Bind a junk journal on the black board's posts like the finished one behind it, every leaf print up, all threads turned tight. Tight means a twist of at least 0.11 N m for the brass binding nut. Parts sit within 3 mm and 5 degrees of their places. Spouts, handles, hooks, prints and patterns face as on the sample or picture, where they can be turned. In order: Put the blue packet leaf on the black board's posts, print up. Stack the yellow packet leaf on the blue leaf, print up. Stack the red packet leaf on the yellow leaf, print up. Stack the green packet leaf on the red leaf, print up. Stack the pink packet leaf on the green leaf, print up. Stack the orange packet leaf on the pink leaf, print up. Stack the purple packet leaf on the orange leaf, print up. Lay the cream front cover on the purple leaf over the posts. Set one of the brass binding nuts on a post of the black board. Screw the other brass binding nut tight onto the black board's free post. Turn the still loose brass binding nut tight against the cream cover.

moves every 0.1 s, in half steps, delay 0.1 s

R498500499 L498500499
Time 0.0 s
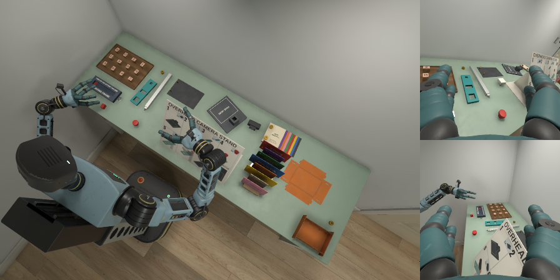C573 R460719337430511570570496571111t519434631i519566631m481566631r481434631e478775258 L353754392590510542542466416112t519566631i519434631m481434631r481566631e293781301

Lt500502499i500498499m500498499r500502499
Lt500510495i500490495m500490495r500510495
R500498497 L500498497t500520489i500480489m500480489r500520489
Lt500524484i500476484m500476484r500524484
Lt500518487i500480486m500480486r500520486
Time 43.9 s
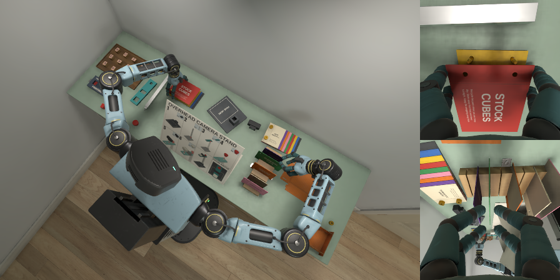C573 R580773307450582529445496416011t519486631i519514631m481514631r481486631e565724228 L446804427498600500555501584112t519568629i519432629m481432629r481568629e387726384

R485560505 L483506514500500497500
R490548502 L488508511
R492538501 L493508505501500498500
R496524499 L497512500
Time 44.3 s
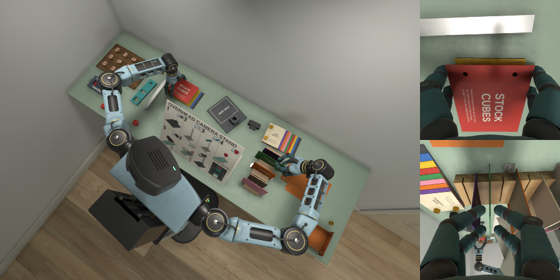C573 R578782308450582528445495416011t519486631i519514631m481514631r481486631e565727228 L444805429499600500555500583112t519568629i519432629m481432629r481568629e386726384

L498514499t500496502i500504502r500494502
L500516497
L501516498
R498500499r500499500 L500512500
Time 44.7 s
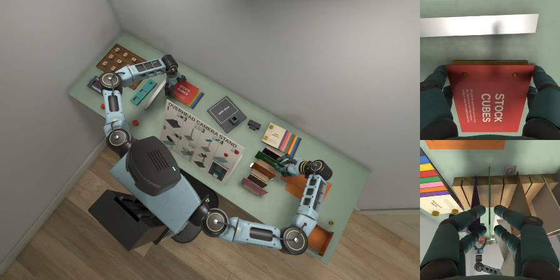C573 R578784308450582528445496416011t519486631i519514631m481514631r481487631e565727228 L444808429499600500555500583112t519568630i519431629m481432629r481568629e387727384

L499508502
L496506499
Rr500498501
L497504497
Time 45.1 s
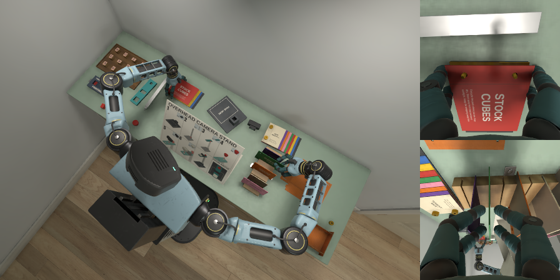C573 R578784308450582528445496416011t519486631i519514631m481514631r481487631e565727228 L444809429499600501555500583112t519568630i519431629m481432629r481568629e387728384

L500504497
hold
L498504499
Rr500498501
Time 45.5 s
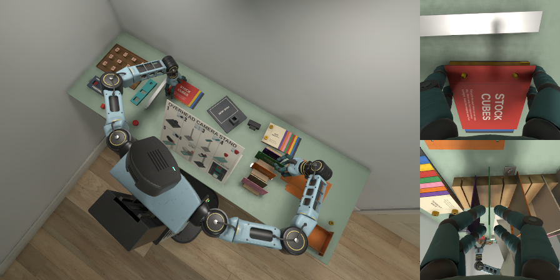C573 R578784308450582528445496416011t519486631i519514631m481514631r481486631e565727228 L444809429499600501555500583112t519569630i519431629m481432629r481568629e387728384

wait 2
Rr500498500 L497504497498500499500
L497506497
hold
Rr500497500 L498502499498500499500
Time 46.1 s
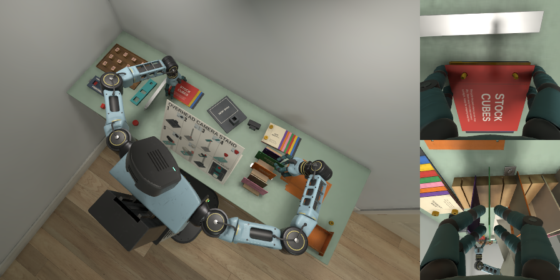C573 R578784308450582528445496416011t519486631i519514631m481514631r481486631e565727228 L444810429499600500555500583112t519568630i519431629m481432629r481568629e387728384

L497500500
Rr500497501
Rr500497501
L497500497t500496501m500508503r500495502
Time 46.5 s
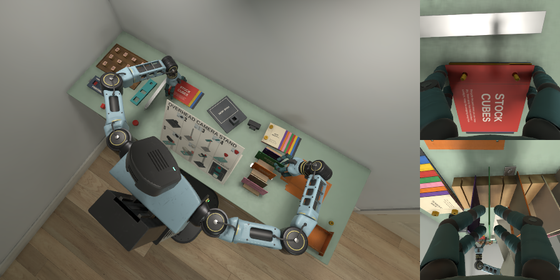C573 R578784308450582528445496416011t519486631i519514631m481514631r481486631e565727228 L443810429500600500555500583112t518568630i519431629m481432629r481568629e387728384

Rr500497501
L500500497
hold
L500502500
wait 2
Rr500497502
hold
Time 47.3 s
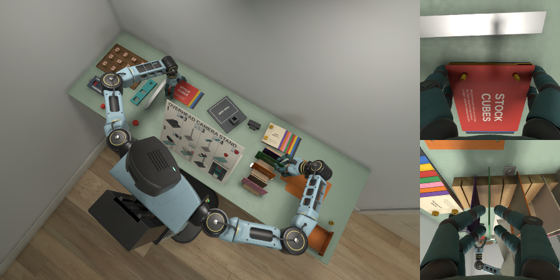C573 R578784308450582528445496416011t519486631i519514631m481514631r481485632e565727228 L443810429500600500555500583112t519568629i519431629m481432629r481569629e387728384

hold
R499504502t500505500i500496500m500494500r500505500 Lt500498501i500502501m500504502r500497502
R499508502r500506500 L498500499t500501500i500501500m500501500r500501500
Rt500505500i500496501m500494500r500507500 Lt500502499i500498499m500498499r500502499
R497506500t500505500i500496501m500494500r500506500 Lt500504497i500496497m500496497r500504497
R497502500t500505500i500495500r500504500 Li500496497m500496497
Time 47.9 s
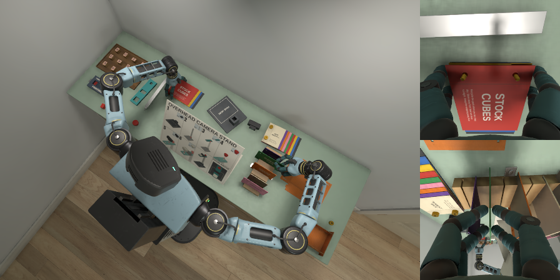C573 R578785308450582528445496416002t519491631i519510631m481509632r481492632e565727228 L443810429500600500555500583112t519570629i519430629m481430629r481570629e387728384

R497496500t500501499i500498499m500498499r500502499 L498492499t500503498r500503498
R498480499t500504498i500494497m500492496r500508496 L501464498t500502499i500497498m500497499r500502499
R497456500t500507496i500488494m500486493r500513493 L505432494501500498500t500502499i500497499m500497499r500502499
R493422505t500509496i500486493m500484492r500516492 L528412471507504492500t500502499r500502499
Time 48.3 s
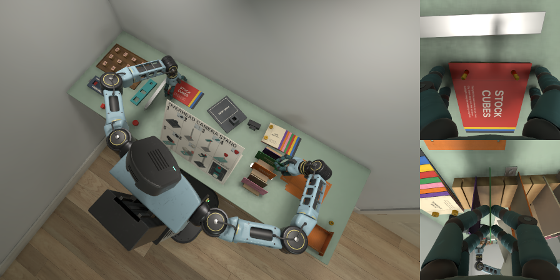C573 R578783309450582528445495416000t519493631i519508631m481508632r481494631e565727228 L444807429500600500555500583112t519574626i519426626m481426626r481574626e386727383

R485396511m500484492e503470503 L554404444513510485500r500502499
R469378523e502466510 L578408422520516480500
R450372536500500503500e503460521 L592414410523518477500t500501500
R434376551498502506500e505466534 L598418403522520474500
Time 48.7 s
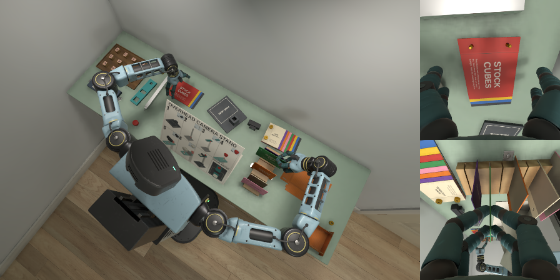C573 R575767311450582528445496417000t519494630i519507631m481507631r481494631e565722229 L453792420508599508560489580112t519575625i519424625m481425626r481575626e381722382

R426388563492506509500 L600420401524520473500
R427424572484512518500 L601422400522520472500
R433462577477518523500 L601422400522520472500
R439490579472524529500 L602422401524520473500e536478513
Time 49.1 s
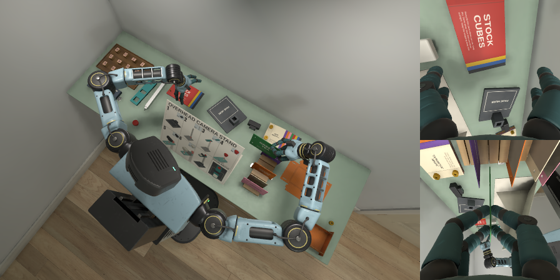C573 R564750322447580526442488419000t519494630i519507631m481507631r481494631e567717238 L469779404524595520565469570112t519576625i519424625m481425626r481575625e381720382

R442502579471526530500 L602422401524520473500e548472515
R442506579471526530500 L602424401524520473500
R441508576472526532500 L601424400524520473500
R440506578472526532500 L600422401525520471500
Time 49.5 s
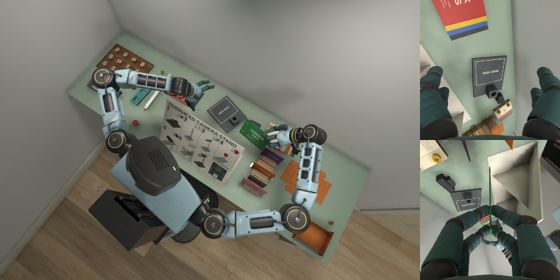C573 R554750335437574521436464432000t519494630i519507631m481507631r481494631e566718252 L487766389540587529566451557112t519576625i519424625m481425626r481575625e390716384

R443506578471526530500 L601424402525520471500
R443508578471524530500 L606436409522520472500e597472508
R444508576471524530500 L610454423520518475500
R448508569474522527500 L599492459514514481500
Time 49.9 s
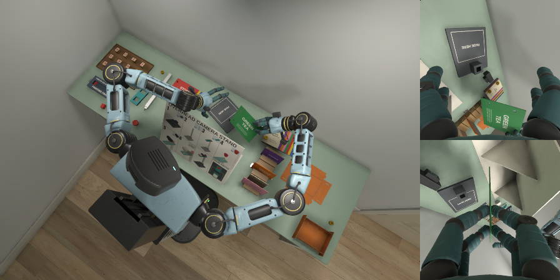C573 R545751348427566519436443449000t519494630i519507631m481507631r481494631e563720266 L504754373556575535562434542112t519576625i519424625m481425626r481575625e406711386

R456506557477520523500 L580528493
R470502537487514515500 L550536512
R483500520
L506510505
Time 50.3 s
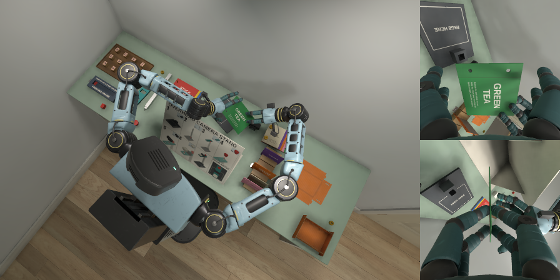C573 R539752358421558519439430463000t519494630i519507631m481507631r481494631e560721273 L517756371562570536560428536112t519576625i519424625m481425626r481575625e415713386

R496498499
hold
hold
hold
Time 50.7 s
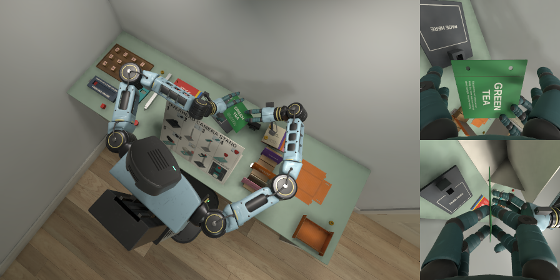C573 R538752358421558520439429464000t519494630i519507631m481507631r481494631e560722273 L518757371563570535560428536112t519576625i519424625m481425626r481575625e415714386

L510516506500498500500
L521528513500496497500
L521528513
hold
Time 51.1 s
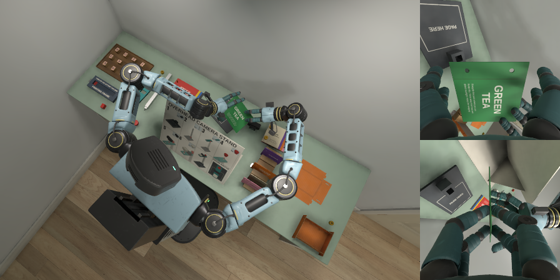C573 R538752358421558520439429464000t519494630i519507631m481507631r481494631e560722273 L520760373562569536559428537112t519576625i519424625m481425626r481575625e417715386

hold
hold
hold
Lt500487506i500513506m500512506r500488506
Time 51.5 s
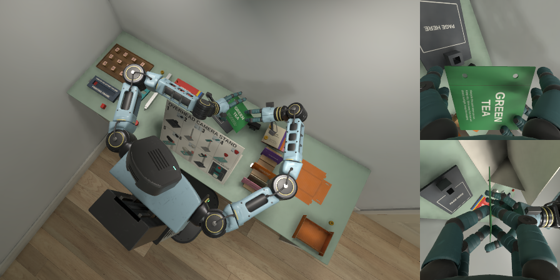C573 R538752358421558520439429464000t519494630i519507631m481507631r481494631e560722273 L521761374563569536558428537112t519576625i519424625m481425626r481575625e417716386

hold
Lt500488504i500512504m500511504r500489504
Lt500502500i500499500m500499500r500501500
Lt500499500i500504502m500505502r500497501
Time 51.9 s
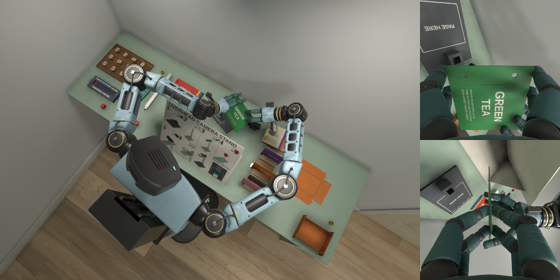C573 R538752358421558520439429464000t519494630i519507631m481507631r481494631e560722273 L521761374563569536558427537112t519569629i519430629m481430629r481569629e417716386

Lt500497501i500507503m500508503r500494502
Lt500495502r500493503
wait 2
Rt500504498i500494497m500492496r500508496
Rt500499500i500499500m500501500r500501500
Rt500498500i500502500m500502500r500498500
Rt500496500i500504500m500504500r500496500
Rt500493500i500507499m500507499r500492499
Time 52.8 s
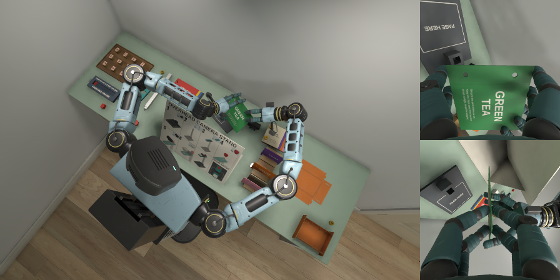C573 R538752358421558520439429464001t519492631i519509631m481509632r481492632e560722273 L521761374563569536558427537112t519568629i519432629m481432629r481569629e417716386

Ri500505500m500505500
Rm500503500r500496500
hold
R514488493
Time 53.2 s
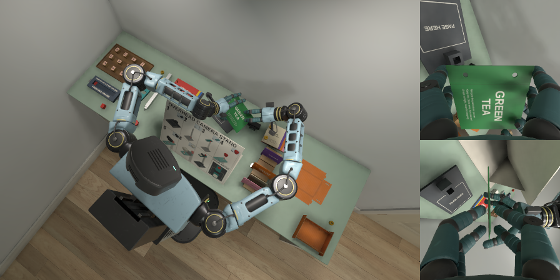C573 R538752358421558520439429464012t519486631i519514631m481514631r481486631e560722273 L521761374563569536558428537112t519568629i519432629m481432629r481569629e417716386

R539470486
R557466459505496494500 L485504511499500502500
R557478417512488486500 L462514531497498503500e459502504
R547498379521482479500e540486387 L433526553492492509500e431506506
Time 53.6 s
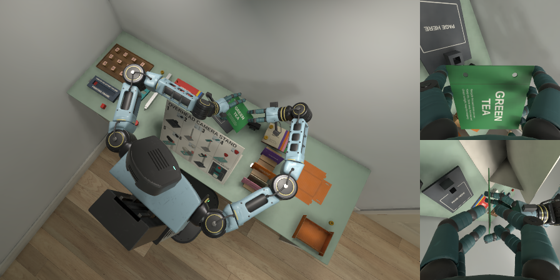C573 R545749355421559520439431462012t519486631i519515631m481514631r481485631e561720270 L520762375562569536558428537112t519568629i519432629m481432629r481569629e415716386

R536516356526478473500 L404536570484486518500e412504503
R528526344528476471500 L386544579478482526500e409506498
R523532342529474470500 L377548584474480530500e410508493
R522534341529474470500 L374550587471478533500e419508490
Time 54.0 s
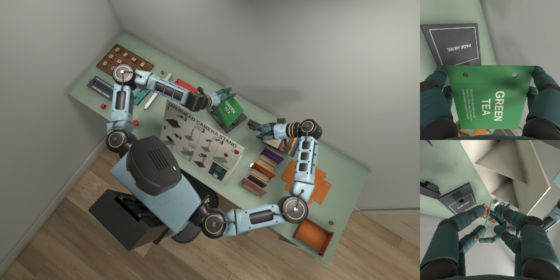C573 R551751332429567521435447446012t519486631i519515631m481514631r481485631e567719244 L505768386553578534562438548112t519568629i519432629m481432629r481569629e400717386

R522534341529474470500 L374550587471478533500
R522534341528474468500 L374550587471478533500
R522534341528472468500 L374550587471478533500
R522534341528472468500 L373550588471478533500
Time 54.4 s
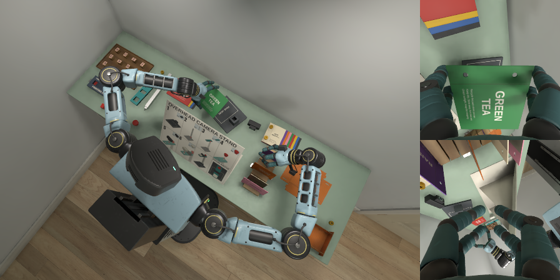C573 R555757306439575524435469430012t519486631i519515631m481514631r481485631e562721218 L484777401533591525565458564112t519568629i519432629m481432629r481569629e388719384

R522536341526472470500 L373550588471478533500
R517544361524476473500 L373550588471478533500
R511558396517482480500 L373550588471478533500e498504499
R506556436511488488500 L382560580474480530500
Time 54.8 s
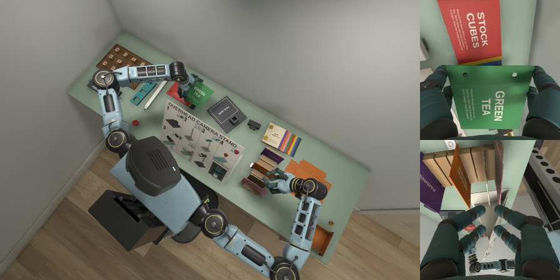C573 R559764282448581528443491419012t519486631i519515631m481514631r481485631e550723198 L463785415514598512562482577112t519568629i519432629m481432629r481569629e384721383

R504540469 L401574568479482527500
L428582549486488519500
L459578528492492512500
L481560510
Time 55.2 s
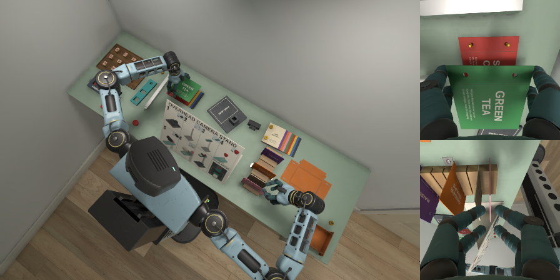C573 R560770276450582529446496416012t519486631i519515631m481514631r481485631e547724195 L448798426499600501556500583112t519568629i519432629m481432629r481569629e387724384

L493536502
hold
hold
hold
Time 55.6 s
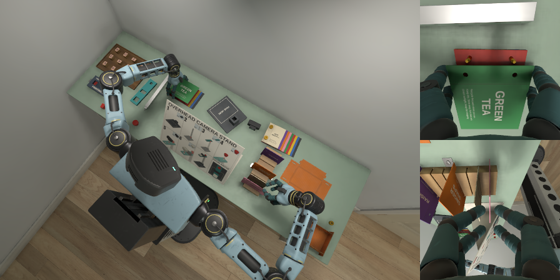C573 R560770276450582528446496416012t519486631i519515631m481514631r481485631e547724195 L446804427498600500555501584112t519568629i519432629m481432629r481569629e388726384

hold
R489526504 L493500502
R482550508 L486500507501502498500
R479564508500502500500 L481502510
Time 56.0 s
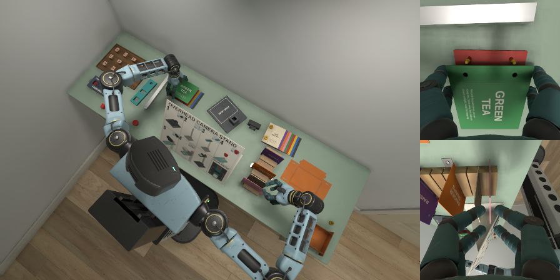C573 R559773277450582528446496416012t519486631i519515631m481514631r481485631e548724195 L446804427498600500555501584112t519568629i519432629m481432629r481569629e388726384

R482560505 L481504513
R487550502 L485506508
R492538501 L492508503
R496524499 L497510500
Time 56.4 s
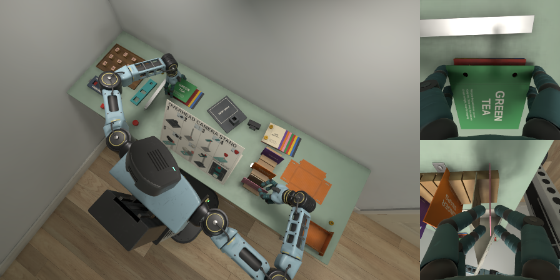C573 R556782278450582529445496417012t519486631i519515631m481514631r481485631e548724196 L443805429498600501555500583112t519568629i519432629m481432629r481569629e387726384

L498514499
L498516499
L500516497
L500512500
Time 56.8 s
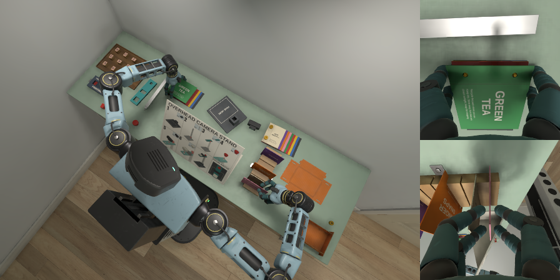C573 R556784278450582529445496417012t519486631i519515631m481514631r481487631e548724196 L443808429498600500555501583112t519568629i519432629m481432629r481569629e387727384

L499508502
L497506500
L497504497
Rr500498500 L500502497
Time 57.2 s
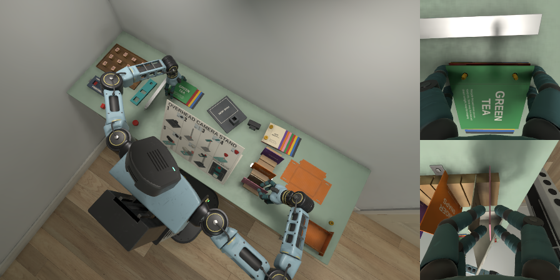C573 R556784278450582529445496417012t519486631i519515631m481514631r481487631e548724196 L443809429498600501555500583112t519568629i519432629m481432629r481569629e388727384

Rr500498501
Rr500497501 L501500498
L498500499
L498500499
Rr500497501 L498500499
hold
Rr500496501
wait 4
Lt500495502i500505502r500495502
L501500498
hold
Rr500496501
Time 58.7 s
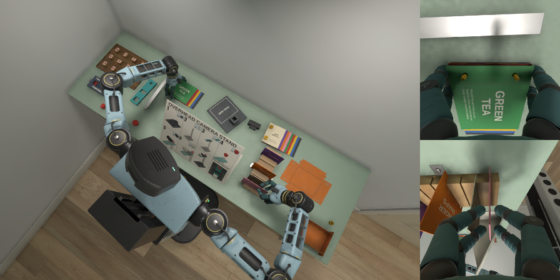C573 R556784278450582529445496417012t519486631i519515631m481514631r481486631e548724196 L443809429498600501555500583112t519568630i519432629m481432629r481569629e388728384

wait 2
R500504500t500504500i500495500m500495500r500503501 Lt500498501i500503501m500504501r500497501
R501508498498498499500r500504500 Lt500499500i500499500m500499500r500499500
Rt500504500i500495500m500494500r500504500 L498498499t500502499i500498499m500498499r500502499
Rt500504500i500495500m500494500r500504500 Lt500504497i500496497m500496497r500504497
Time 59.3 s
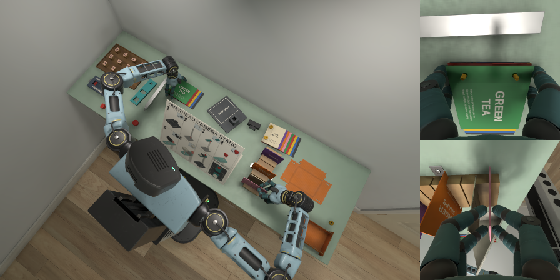C573 R556785278450582528446496416004t519490631i519510631m481510631r481491630e548724196 L443809429498600501555500583112t519569629i519430629m481430629r481569629e388728384

R498502499t500504501i500495500m500494500r500504501 Lt500505497i500496497m500496497r500505497
R498496499t500504500i500495500m500499499r500499500 L498494499t500504498
R497480500t500500499i500498499m500497498r500501499 L498478499t500503498i500497498m500497498r500503498
R499458502t500504498i500493497m500491496r500507497 L500456497501500498500t500502499m500498499r500502499
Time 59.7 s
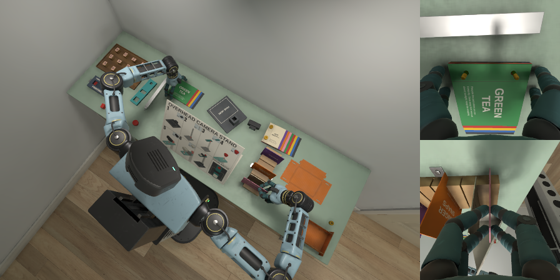C573 R556784278450582528446496416000t519492631i519508632m481508631r481491631e548724196 L443808429498600501555500583112t519574626i519426626m481426626r481574626e387727384

R500424503t500507496i500488494m500486494r500513494 L509434489503502497500t500502499i500498499r500502499
R502394501t500509496i500485493m500484493r500515493 L521422476505504494500m500498500
R502368504i500486493e506500502 L540424458509508489500m500499500
R500354506499500502500m500486493e512502513 L554430444513510485500e474476493
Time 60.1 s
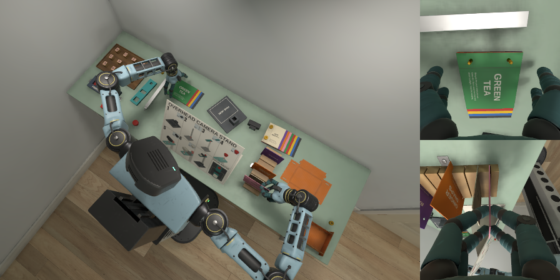C573 R557769278451582528445496416000t519493630i519506631m481506631r481493631e548723195 L447797426501600503557496582112t519576625i519424625m481424625r481575625e383724383

R499346513497502503500i500487493 L564438436516512482500
R497344519496502505500 L570442431517514480500
R494346532495504509500 L570444429517514480500
R490348542494506510500 L570444429517514480500
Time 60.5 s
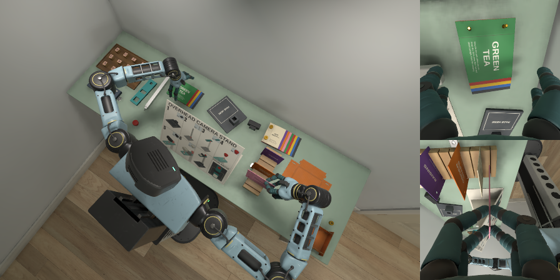C573 R557744281450582527444494417000t519493630i519506631m481506631r481493631e552722201 L458787415512598513562482577112t519576625i519424625m481424625r481576625e380721381

R488350548489508512500 L570444429516514482500
R487352552489508512500 L570446429514514481500
R484356561487510515500e541446602 L572444430516516479500
R481370574486512517500e535440612 L570444429516516479500
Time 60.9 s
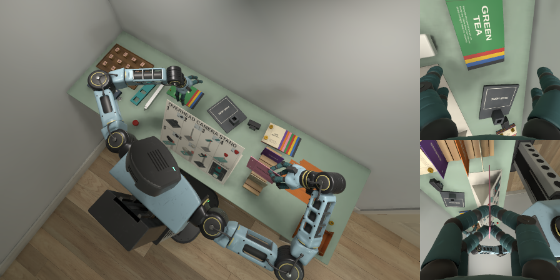C573 R556720290446580525441485421000t519493630i519506631m481506631r481493631e561716215 L470778404524595521565468569112t519576625i519424625m481424625r481576625e381720382

R477408597480518523500 L570444429517514480500
R474452618475522526500 L569446430517514480500
R472486635472524529500 L569446430517514480500
R471504642471524530500 L572446430516514479500e543478511
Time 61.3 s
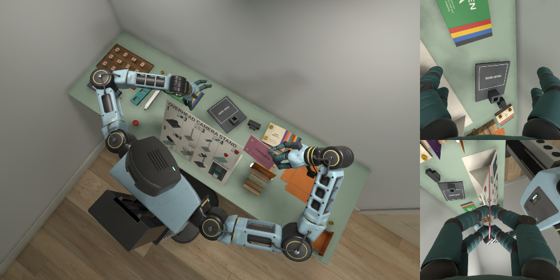C573 R552709307438576521436467430000t519493630i519506631m481506631r481493631e565708235 L482769392536589528566455560112t519576625i519424625m481424625r481576625e386717383

R470510644471526530500 L570446429516516479500
R470518641471526530500 L570444429517516480500
R473546628474524527500 L570444429517514480500
R476580612479522524500 L570444429517514480500
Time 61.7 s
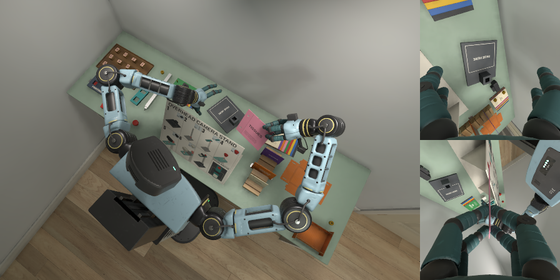C573 R548712330428567518436445446000t519493630i519506631m481506631r481493631e564706255 L494760381548582533565442550112t519576625i519424625m481424625r481576625e395713385

R482612588483518520500 L572446430517514480500
R486634568487514515500e501550535 L575452433516514479500e571476501
R488646553489512512500 L576476449513512482500
R488648550491510511500 L575502472509510487500
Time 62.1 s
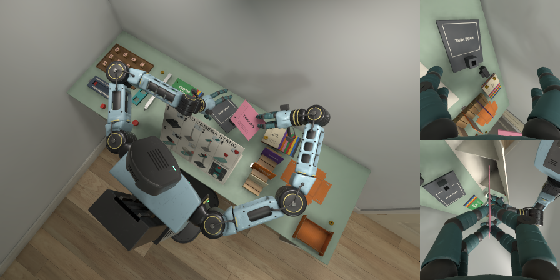C573 R546731343423561518438434457000t519493630i519506631m481506631r481493631e563714262 L507752370559573536561431539112t519576625i519424625m481424625r481576625e406710386

R480642557491510508500 L565524496507506492500
R469624566492510506500 L552536511504504495500
R454582574 L531530513
R444538573497504503500
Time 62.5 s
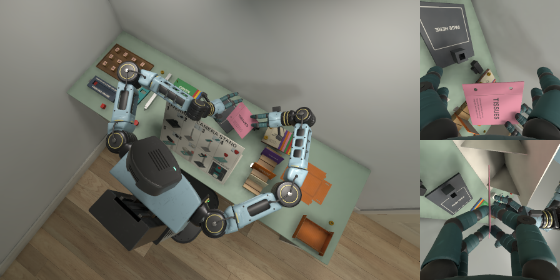C573 R542751354421558519439429463000t519493630i519506631m481506631r481493631e561722270 L517756370562570536560428535112t519576625i519424625m481424625r481576625e415712386

R454508553 L502506504
hold
hold
hold
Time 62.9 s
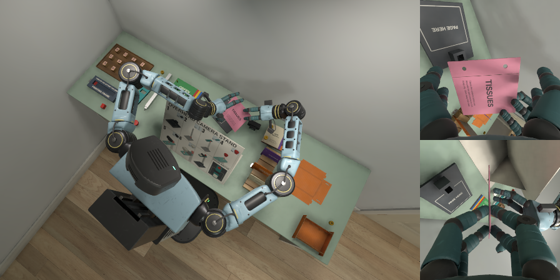C573 R537753360421558519440429464000t519493630i519506631m481506631r481493631e558723276 L517757371562569536560428535112t519576625i519424625m481424625r481576625e415712386

R498500499
hold
L496502499497498497500
L491510498491494495500
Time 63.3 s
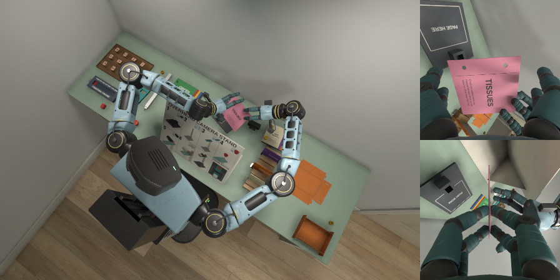C573 R537753361421558519440429464000t519493630i519506631m481506631r481493631e558723276 L517757371562569536560428536112t519576625i519424625m481424625r481576625e415712386

Rr500515492 L491512498490492494500
L493510499
hold
hold
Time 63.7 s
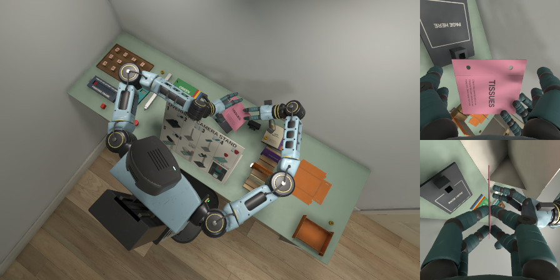C573 R537753361421558519440429464000t519493630i519506631m481506631r481493630e558723276 L516759371563569535556428541112t519576625i519424625m481424625r481576625e414714386

hold
L513516506
L525530514
L524530513500498497500
L513518509
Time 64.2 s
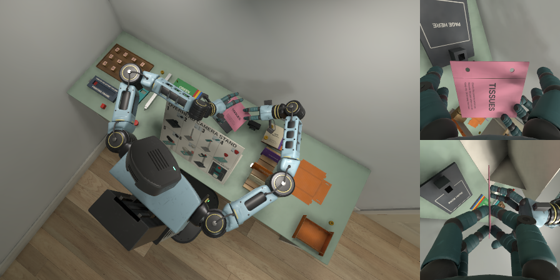C573 R537753361421558519439429464000t519493630i519506631m481506631r481493630e558723276 L519762372563569535556428541112t519576625i519424625m481424625r481576625e416716386

L503506503501500498500
hold
hold
L498498499500500500500
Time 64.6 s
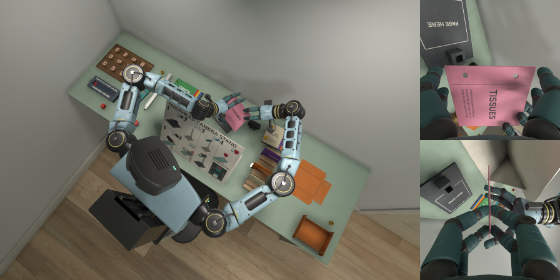C573 R537753361421558519439429464000t519493630i519506631m481506631r481493630e558723276 L520764373563569535556428541112t519576625i519424625m481424625r481576625e416717386

Lt500489506i500510506m500512506r500489506
Lt500488506
Lt500489505i500511505m500511505r500489505
Lt500502499i500503501m500498499r500502499
